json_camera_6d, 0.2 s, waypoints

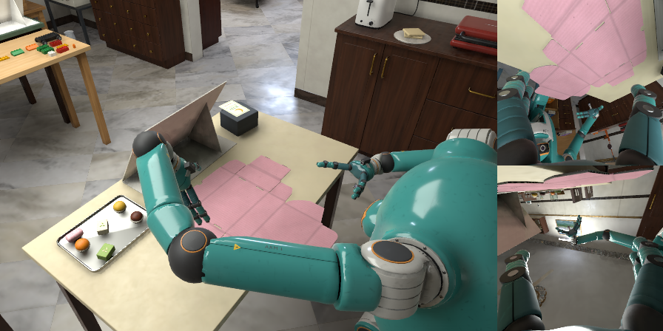R 284 43 1197, -85 23 -48, 52 53 -66, 126, tips 0 -85 140, 12 83 141, -12 83 141. L -130 76 1009, 38 50 77, -14 -80 59, 126, tips 0 85 140, 12 -80 144, -12 -80 144. Base. Camera 897, 1 -77 -64
{"right": {"position": [0.284, 0.043, 1.197], "rotation": [-0.106, 0.815, 0.570, 0.524, 0.533, -0.664], "gripper": 0.126, "thumb": [0.000, -0.085, 0.140], "index": [0.012, 0.083, 0.141], "middle": [-0.012, 0.083, 0.141]}, "left": {"position": [-0.130, 0.076, 1.009], "rotation": [-0.913, 0.335, 0.234, -0.141, -0.796, 0.588], "gripper": 0.126, "thumb": [0.000, 0.085, 0.140], "index": [0.012, -0.080, 0.144], "middle": [-0.012, -0.080, 0.144]}, "base": [0.000, 0.000, 0.000]}

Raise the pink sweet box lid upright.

{"right": {"position": [0.287, 0.082, 1.221], "rotation": [-0.139, 0.853, 0.503, 0.527, 0.494, -0.692], "gripper": 0.126, "thumb": [0.000, -0.077, 0.145], "index": [0.012, 0.074, 0.146], "middle": [-0.012, 0.074, 0.146]}, "left": {"position": [-0.137, 0.085, 1.067], "rotation": [-0.805, 0.563, 0.188, -0.400, -0.749, 0.528], "gripper": 0.126, "thumb": [0.000, 0.077, 0.144], "index": [0.012, -0.071, 0.147], "middle": [-0.012, -0.071, 0.147]}, "base": [0.001, -0.001, 0.000]}
